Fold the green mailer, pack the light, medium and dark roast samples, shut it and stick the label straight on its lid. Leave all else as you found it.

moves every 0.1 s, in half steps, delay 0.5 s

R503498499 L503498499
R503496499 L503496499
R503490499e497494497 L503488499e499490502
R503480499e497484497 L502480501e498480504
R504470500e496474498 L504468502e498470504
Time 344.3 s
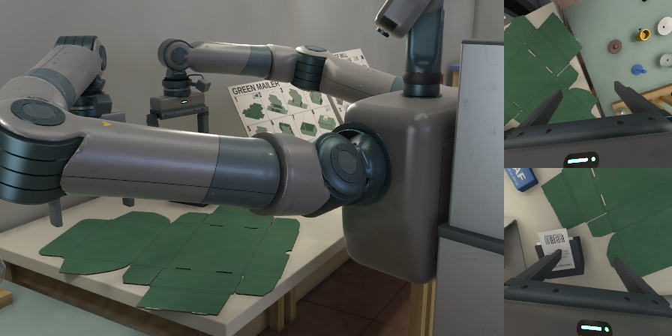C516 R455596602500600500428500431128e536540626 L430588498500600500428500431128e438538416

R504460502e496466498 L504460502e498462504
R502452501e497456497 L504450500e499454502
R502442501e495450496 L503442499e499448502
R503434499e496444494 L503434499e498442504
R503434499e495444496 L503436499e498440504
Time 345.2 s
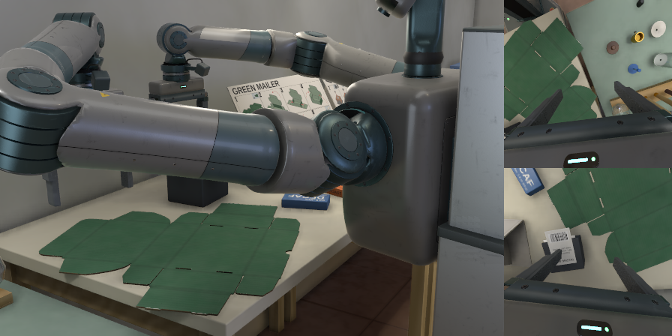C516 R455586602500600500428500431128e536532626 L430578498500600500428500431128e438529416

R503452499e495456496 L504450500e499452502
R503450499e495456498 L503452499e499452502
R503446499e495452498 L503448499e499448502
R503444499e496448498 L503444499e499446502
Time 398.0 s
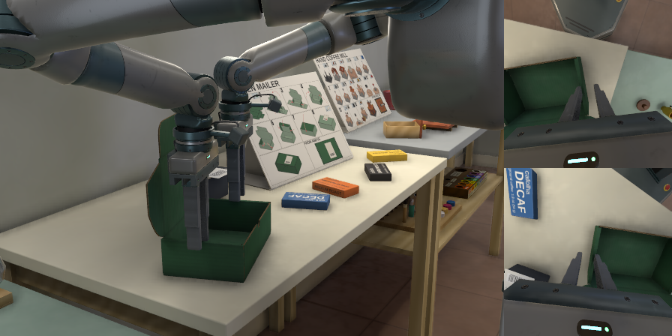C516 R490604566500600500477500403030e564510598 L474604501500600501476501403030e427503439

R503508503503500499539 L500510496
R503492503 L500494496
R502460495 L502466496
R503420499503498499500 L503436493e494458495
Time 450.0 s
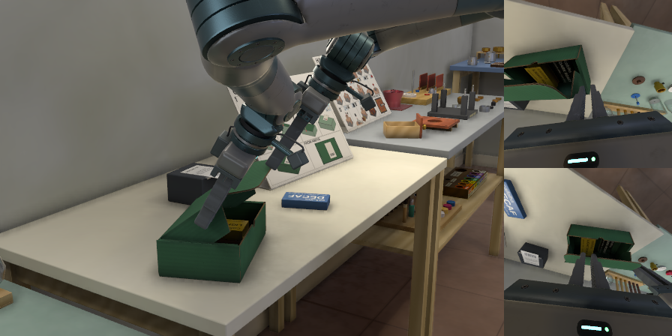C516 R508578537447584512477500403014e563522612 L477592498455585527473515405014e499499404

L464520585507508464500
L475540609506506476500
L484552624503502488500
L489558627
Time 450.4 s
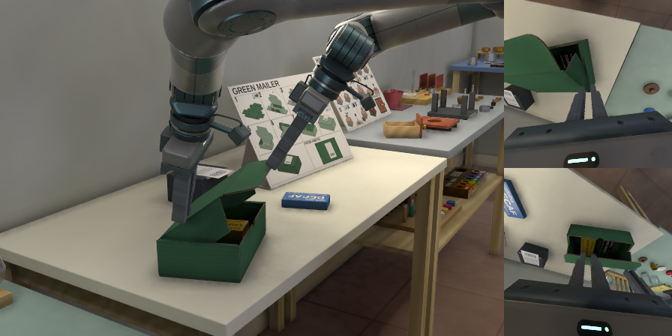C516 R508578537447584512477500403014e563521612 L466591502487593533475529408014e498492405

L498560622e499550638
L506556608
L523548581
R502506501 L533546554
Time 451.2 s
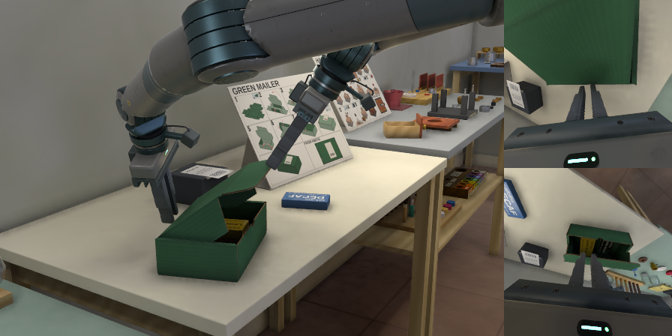C516 R508578538447584513477500403014e562521612 L457603537509592537479538410014e493509443

R481574503e516536498
R480572504496498489500e508520497
R480564504491498461500
R485554504485500436500
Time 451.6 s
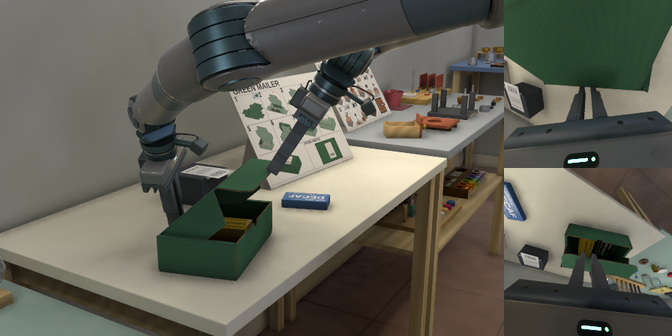C516 R508581538448584513477501403014e563522611 L459608542508593537479538410014e494513449

R486546502481500426500
R491544500481500430500
R500544496484500447500
R506538496489500466500 L503488497
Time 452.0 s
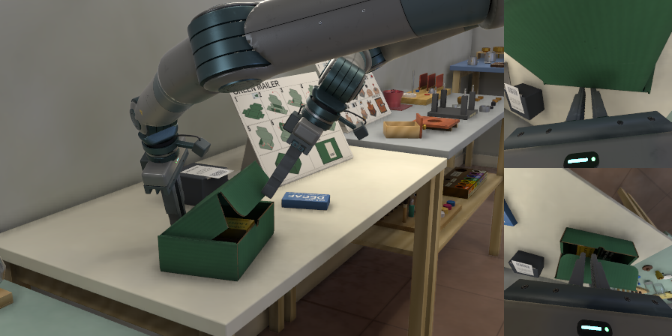C516 R506592538449585513477501403014e565528610 L460609542508593537479538410014e494513449

R510526498 L501462498
R512524499497500492500 L504434495
L513410482498500504500e487438461
L531406461499500508500e486424434
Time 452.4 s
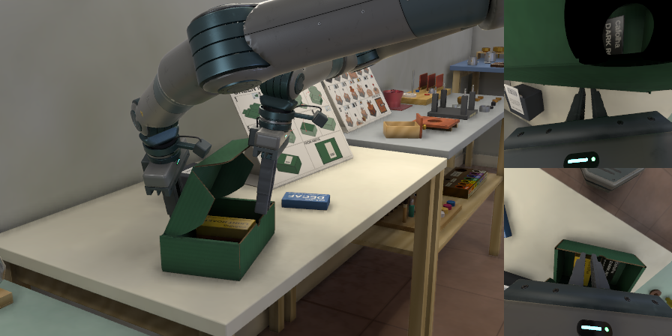C516 R503603539490599503477501403014e561526606 L461610542508593537479538410014e494513449

L551414440499500513500e490418410
L569426426501500513500e498426398
L581436418499500513500
L582452421500500511500
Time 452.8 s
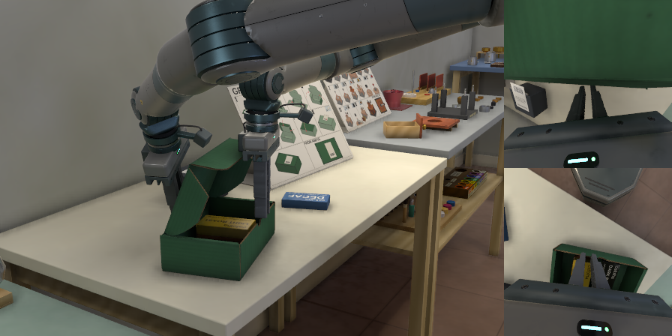C516 R503604539500600500478500403014e559526602 L461603542508593537479538410014e494510447

L584492435498502505500
L583538452496502500500
L579570470
R483518508 L576588482e501540503
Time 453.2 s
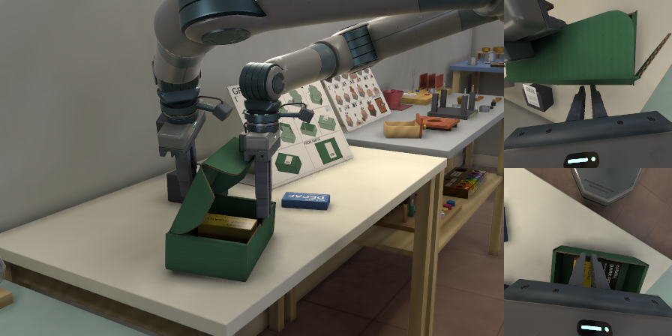C516 R504604538501600500478500402014e559527602 L469588532499593537476536410014e492497433

R481500507 L573590493
R498502504500500500500 L498502504500500500500
L496502505498500499500
hold
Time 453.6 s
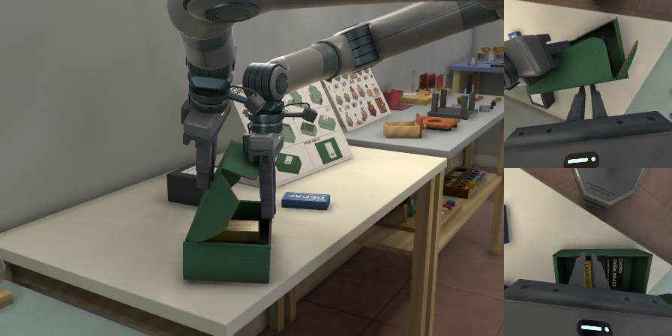C516 R507604538502600500480501402013e559527602 L477582522489592539474535410013e494490418

hold
hold
hold
R521488507499498502516 L486494483498502499516
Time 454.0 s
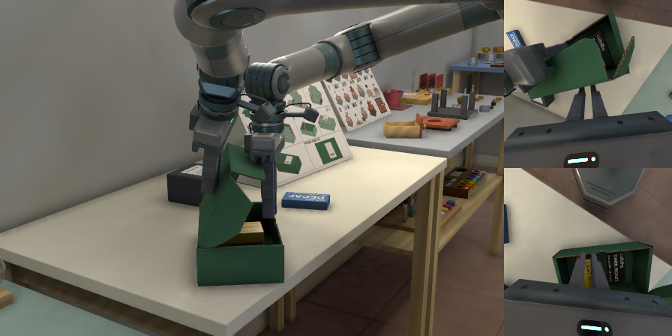C516 R507604538501600500481500402013e559527603 L478583520486590541476537410014e495491414

R536470516500494504500 L468486464497502501500
R548448535501482512500 L467470432493504506500e512472453
R548434554503472519500e523478546 L478454409488506512500e520458437
R531424573503462523500e550448593 L497442391484508517500e527450425
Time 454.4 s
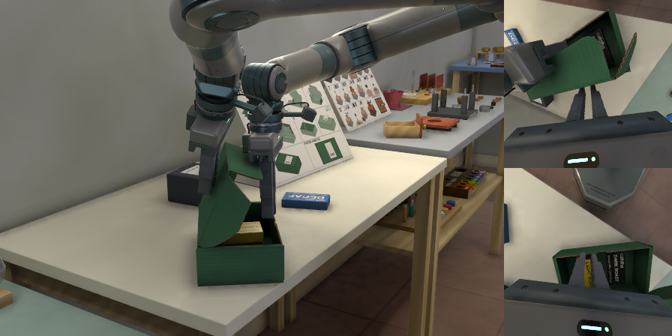C516 R507604538503600500481501402014e559527603 L477584521486590540476536410014e495492415

R511418584501456527500e555436597 L510436386482510520500e532452420
R493416589502452529500 L519436384479512523500
R485418587502450529500 L531442391473514525500
R472420582503448532500 L559464419469516530500
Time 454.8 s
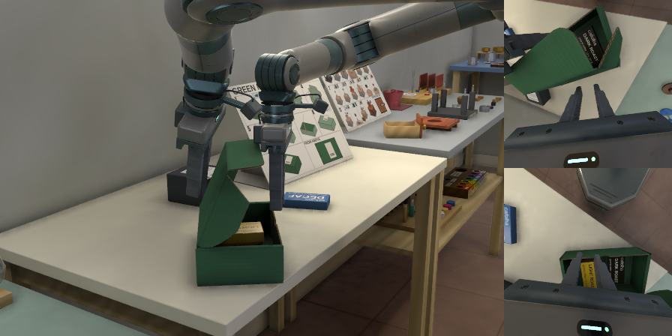C516 R512599542498600501487500401030e562525608 L472581513486591538474534410030e496489411

R461428572502446534500 L586490455466516533500
R442448551503446537500 L604514494468516532500e464500574
R428470529504446535500 L605530521472514529500
R424492508504452530500 L593534531478512525500
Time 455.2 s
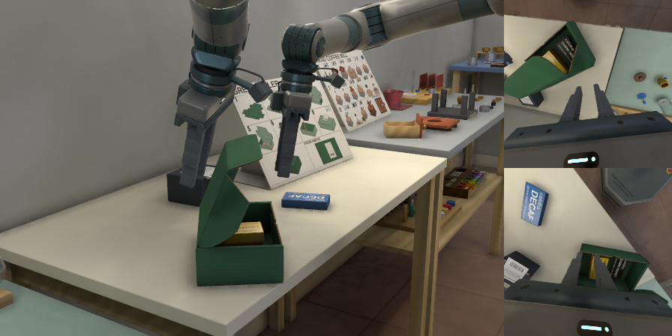C516 R513585555482598499513502401030e571515624 L474570493476592530465520409030e502481396

R431504493502460525500 L576530530482510520500
R454506490501474518500 L550518520
hold
hold
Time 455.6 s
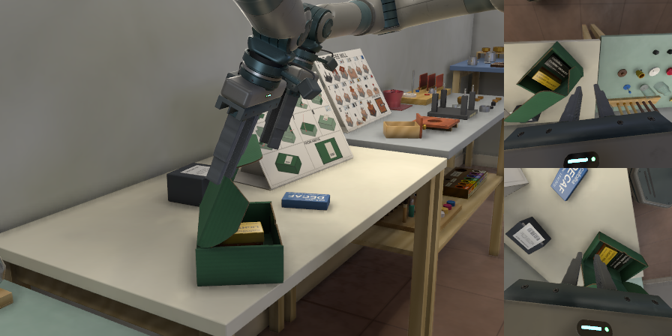C516 R505574566464593492543509410030e583508637 L488569486461591515455496411030e502478395

R502498496
hold
hold
hold
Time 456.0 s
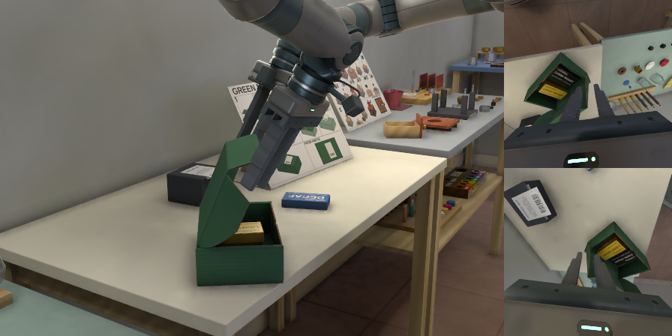C516 R494574566454588484560517422030e584509638 L499574491452587509451482415030e495483415

hold
R502500496 L502500496
hold
hold
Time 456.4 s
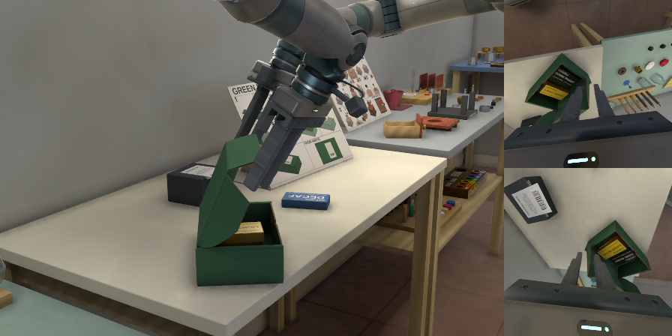C516 R494574566453587484560518422030e585509638 L500574491452587509451482415030e494483416

hold
hold
R496522494502500505500 L494522504495502506500
R490544489503500512500 L485546509492506512500e489534539
R482560487e491542481 L476562509494506513500e493542536
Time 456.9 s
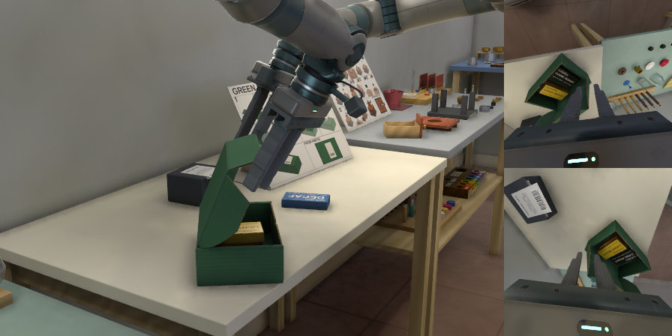C516 R494574566453587484560518422030e584510637 L500574491452587509451482415030e494483416

R476554489501502507500e486534478 L472558509
R482536492 L479538504
R492518494
hold
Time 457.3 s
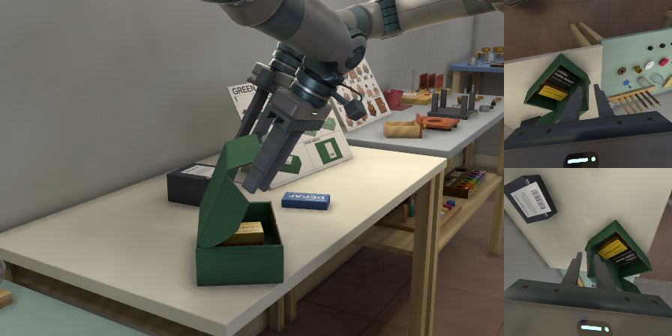C516 R494575565453587484560518422030e584510637 L499575491451587509451481415030e494484416

hold
hold
hold
R503498499500500500471 L503498499500500500470
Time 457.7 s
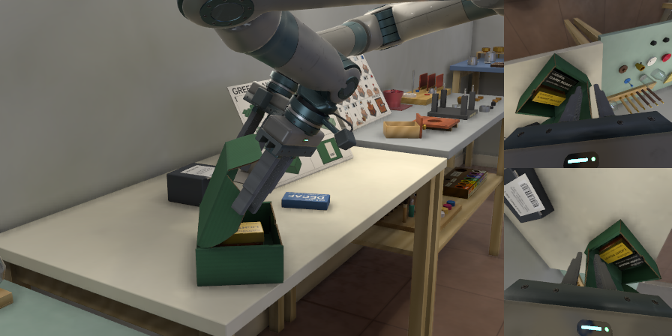C516 R490585563449585485559522422030e583516634 L494585492447584508450476417030e493490421

L503498499
hold
hold
hold
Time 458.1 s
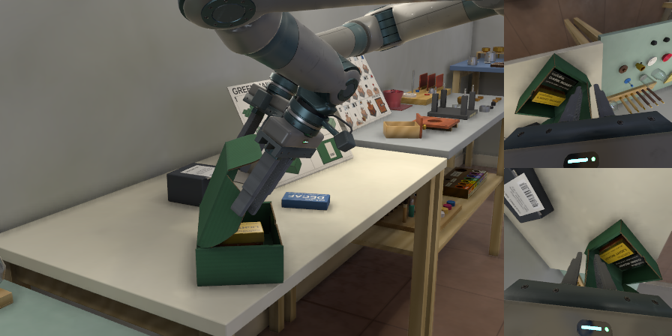C516 R490586563449584485558522422030e583517634 L494585492447584508450476417030e493491421

hold
hold
hold
R503498499497506501500 L500500504502494501500
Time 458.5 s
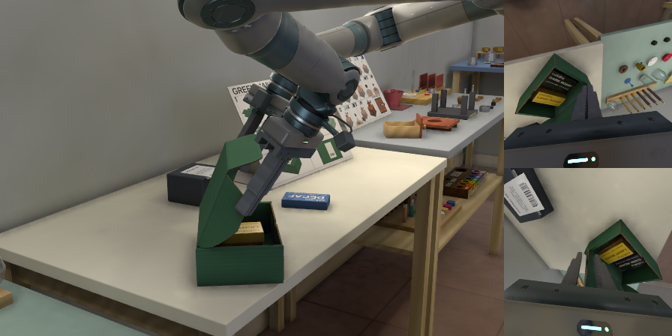C516 R490586563449585485558522422029e583517634 L494585492447585508450476417002e493491421

R505498498495516502500 L497500512508484501500
R510500493488536501500 L487502523514474502500
R513500491482556501500 L476504533519470502500
R515502487478574501500 L464504541522468501500
R514502484475582502500 L456502544524470500500
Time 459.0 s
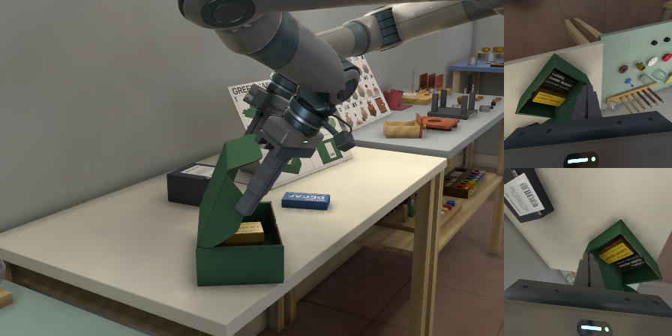C516 R490586563449585486558522422002e583517634 L494585492447585508450476417002e493491420

R510500483477582503500e478558451 L451502546524472500500e500516511
R505500485480574504500e473550448 L450502543521478498500e500510511
R502500486484558506500 L459502537517484501500e499508513
R504502491490542508500 L476504524511492505500e499514506
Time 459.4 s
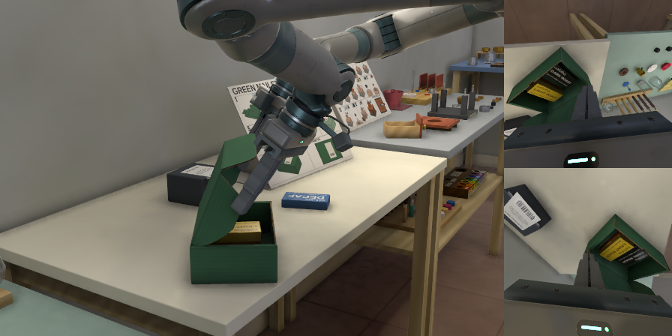C516 R491586563446584491543518411002e583521632 L492586495446584507460482410002e493494422

R510510493496524518500 L492512514509498515500e501528512
R518522495502512529500 L507524503507500527500
R522532495506504540500 L519534497509500539500
R524540495510500546500 L526542496510500546500
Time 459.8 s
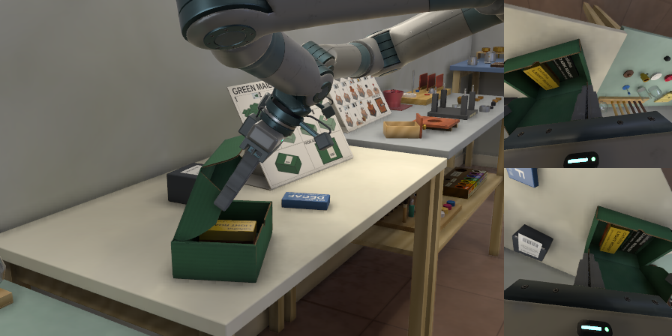C516 R492586560445583506496505400002e580531625 L484586503445583510476496403002e493497424

R522542495510500546500 L523542497509498548500e517600545
R520542496511500544500 L521542498509498544500e523602541
R517534497508498536500 L514534498508500536500e526590525
R512524497508496526500 L511524496503502528500e524570506
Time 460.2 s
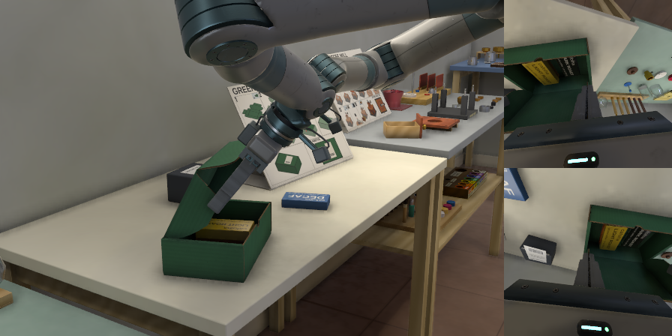C516 R493589559437576515477500403002e580539620 L481589506437576514479501402002e493501425

R508514497507496514500 L506512496500502515500e518544499
L503504497
R503502497
L502498501499500502500
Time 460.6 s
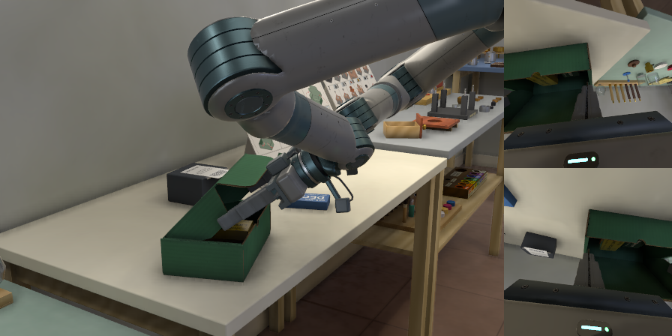C516 R496596559421558519476499403002e592551619 L485596505420558518479501402002e496518431

hold
hold
L502498501500500500512
hold
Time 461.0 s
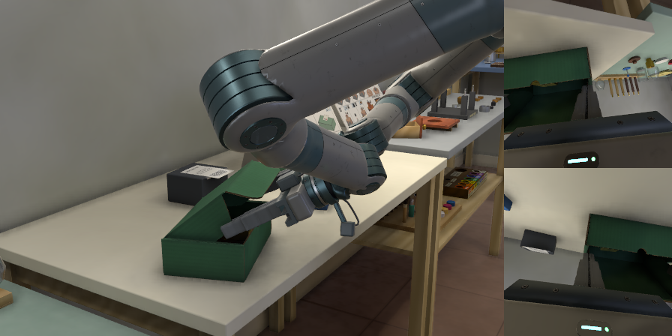C516 R498599558414547520478501402002e596556618 L486599505414547519478500402002e499528432

hold
hold
L505496498
L525486494e510518487
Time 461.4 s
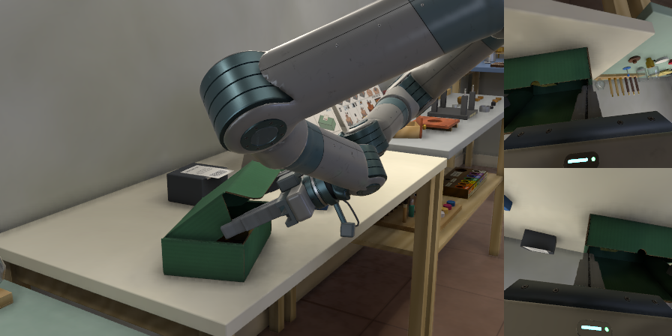C516 R498599558414547520478501402002e597556618 L486599505414547520478500402002e500528431

L542474484e514526478
L542470455498502499500e515516443
L522468431500506496500e518496403
L489466436500518480500e510440362
L466462458502530466500e501382347
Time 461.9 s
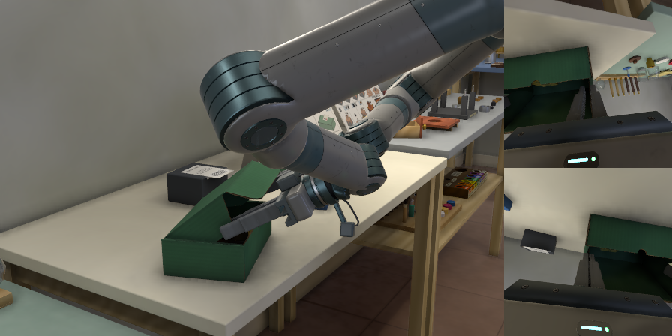C516 R498599558414547520478501402002e596556618 L486599505414547520478500402014e500528432

L452456480503540455500
L452456494502544451500e521350356
L457456503502544451500e534380375
L459460512504542451500e532406409
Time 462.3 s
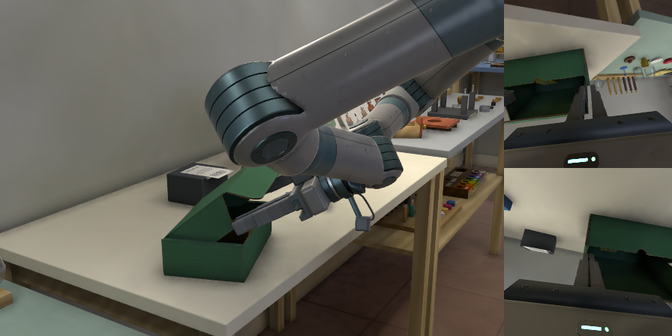C516 R498599558414547520478501402002e596556618 L492595499415548520477500403014e502531423

L461466519507540455500e515412456
L465474530506534461500
L470484537505526469500
L475494541503522475500
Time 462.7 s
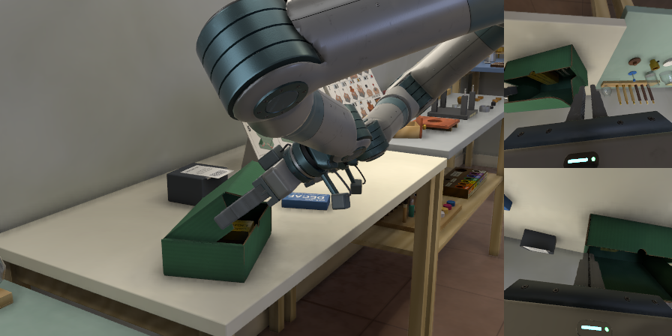C516 R498599558414547520478501402002e596556618 L485590494430563533461506408014e503509397

L480502539502520477500
L478502538501520478500
L476504538502518481500e467444584
L474504539501514483500e473480569
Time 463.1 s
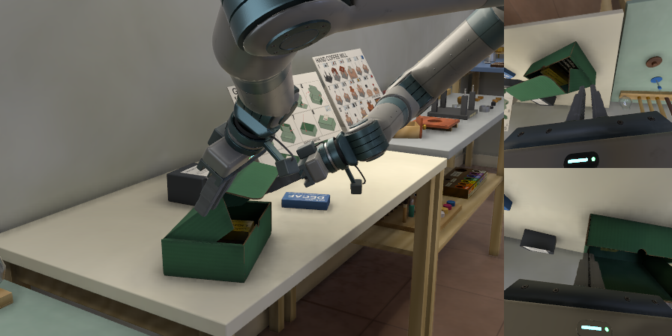C516 R498599558414547520478501402002e597556618 L477584496463579549442522421014e507493386

L477508540500514485500e481526546
Re497494503 L483508543501514483500
Re499492502 L485510544501516483500e487574529
L481510551503518479500e486588540
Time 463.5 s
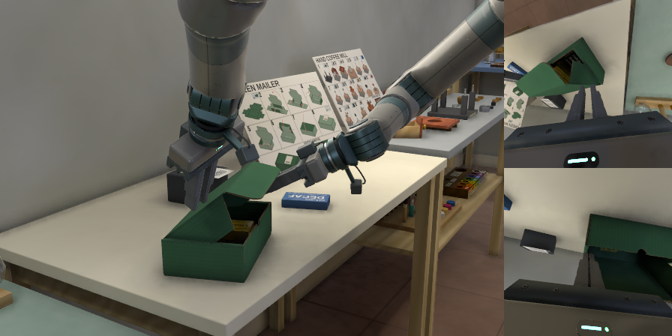C516 R498599558414547520478501402002e596556618 L473584502483582554437533430014e501482397

L481514551503520479500
L486508540503514484500
hold
L501498507
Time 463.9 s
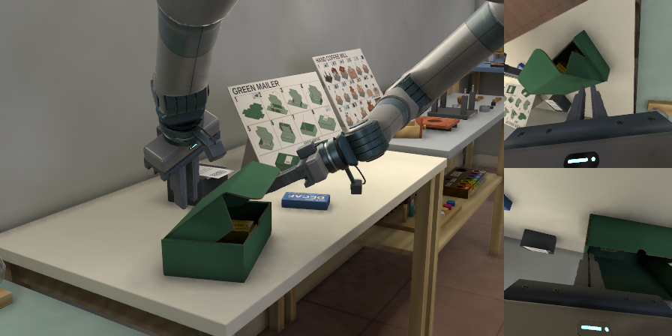C516 R498599558414547520478501402002e596557619 L468586509495583555434539436014e497482406

hold
hold
L501500503500500500540
L501510513500500500540
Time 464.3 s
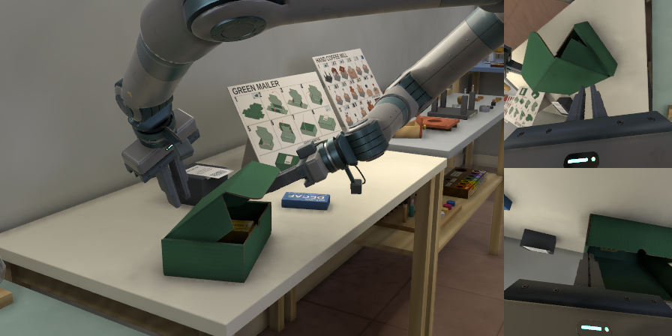C516 R498599558414547520478501402002e596556618 L464588517511582556433548443014e495495413

L500524524500500500540
L501534531500500500540
L501540531500500500540
L504544521500500500519
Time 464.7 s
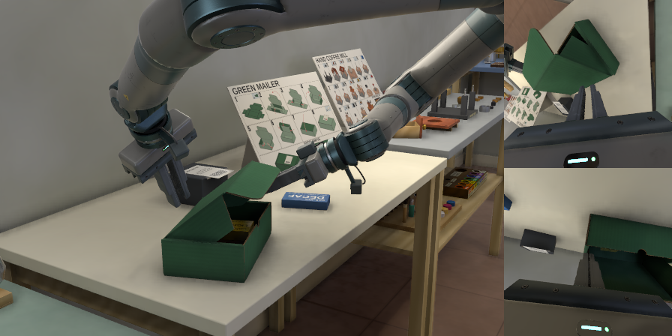C516 R498599558414547520478501402002e596556618 L464588518512582556433549444014e495496414

L506542511
L505530502
hold
hold
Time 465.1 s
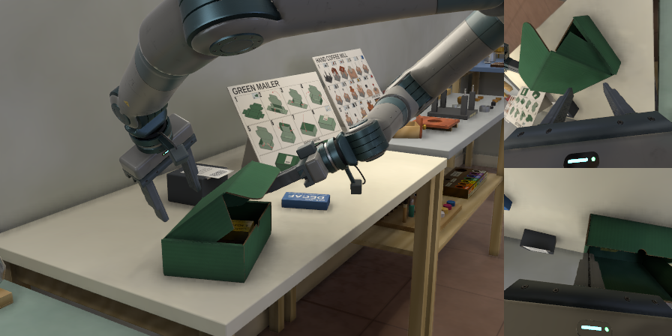C516 R498599558414547520478501402002e596556618 L464591521513582556433549444090e494499417

hold
R502498501498500499512
hold
hold
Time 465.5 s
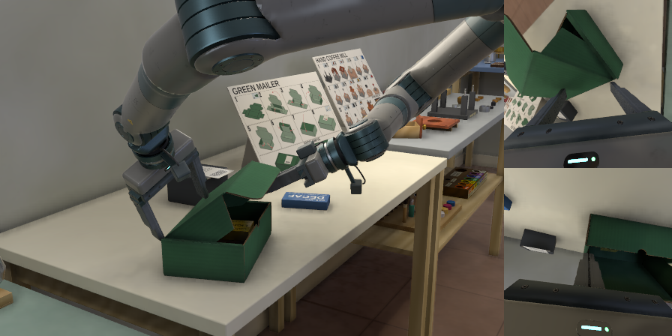C516 R498599558414547520478501402002e596556618 L464599524513582556433549444109e494504421

hold
R505496498
R522488495
R544476489
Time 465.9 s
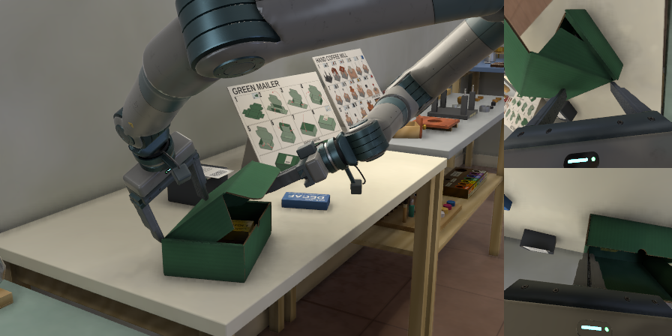C516 R498599558414547520478501402014e596556618 L464599524513582556434549444109e494504421

R569464483e518504508
R586452475e517506506
R592448462499500497500e510512493
R584450450498502490500e490514478
R552464442494502473500e456504462 L502506501499502502500
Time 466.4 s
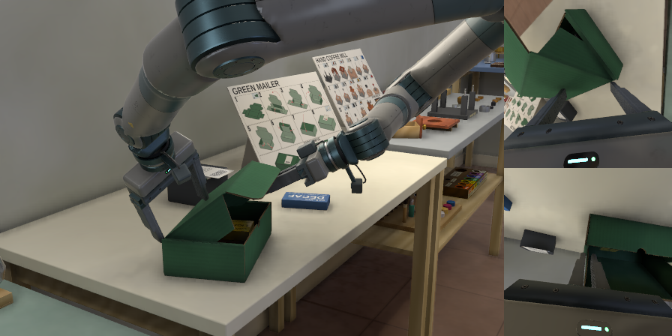C516 R498599558414547519478500402014e597556619 L464599524513582556434550444109e494504421

R518478440490502454500e425490453 L502512501
R492490444487500441500e407476447 L503518499
R483498446486500439500e407470447 L502514501499500502500
R476506452488500449500e424476450 L504508500
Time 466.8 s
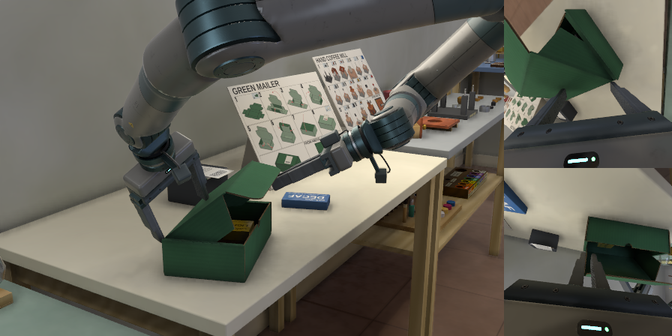C516 R511592554414548519478500402014e600557620 L464599524513582556434550444109e494505421

R472514459490498463500 L504502500
R476524476495500478500
R480528491
R484530502 L504498502
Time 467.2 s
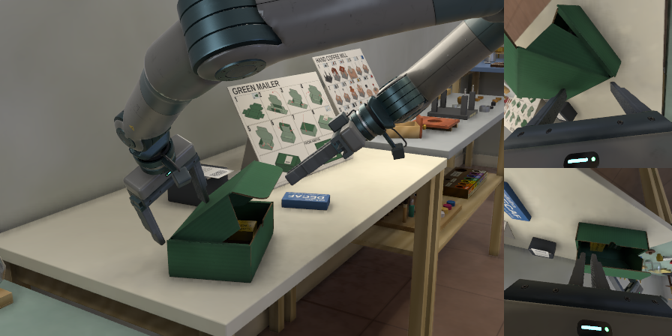C516 R517587544427566517478500403014e590557613 L464601524513582556433549444109e495506421

R483530503
R480526506
R475526506499498497500
R472528509493500471500
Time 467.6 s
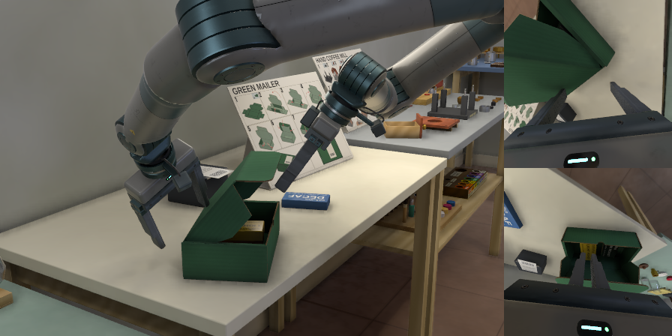C516 R512590537446583513478500402014e579554605 L464602524513582556433549444109e495506422

R472530509486500443500
R478528505483500426500e433452463
R488526501481500426500
R498520499485500441500
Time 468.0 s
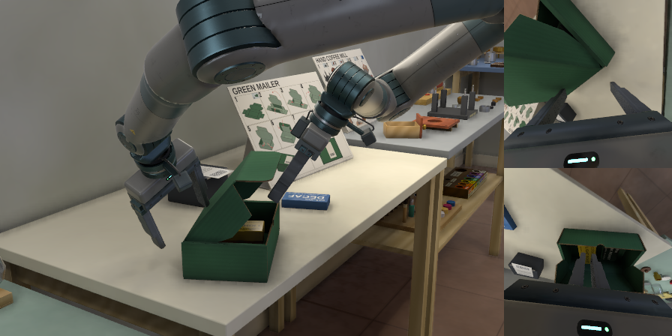C516 R508595537447584513478501403014e580555604 L464602524513582556433549444108e495506422

R504516502489500460500
R504510502495500478500
R505506504499502488500
hold
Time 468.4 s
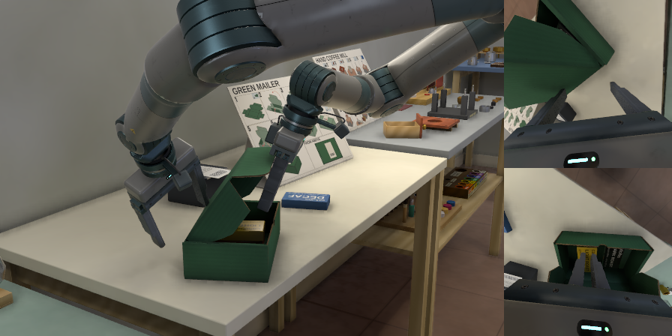C516 R503601539471595508478501402014e574551600 L464602524512582556433549444108e495506421

hold
R501502503
hold
R512494503501500498516 L501502492497504503460
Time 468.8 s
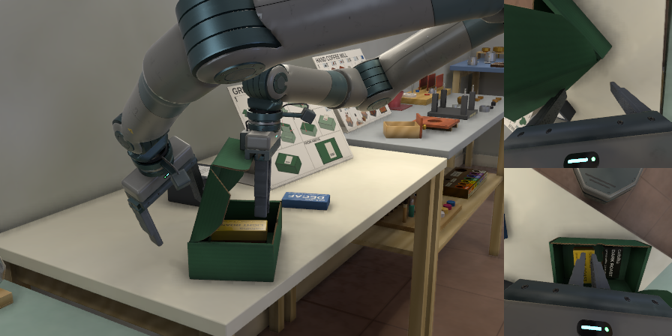C516 R503604538497600500479499402014e567547595 L463601524512581558434550443108e495506421

R533482504 L482490481496504505460
R556466512502494501500e514488542 L474468460492504507460e497466488
R580456523504488506500e524474572 L478432442491498516460
R581446545504478515500e537464593 L499412425486496520500
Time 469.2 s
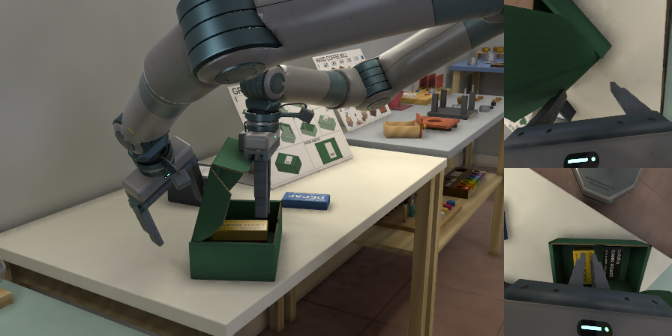C516 R503604538498600500479499402014e567547595 L463601524512581558434550444108e495506421

R569434566508468521500 L516402415483494523500
R545426584508462526500 L526400413482492525500e523388425
R522420593509458528500 L527402411482492525500e532410420
R505422596508456530500 L534408414481492527500e539440414
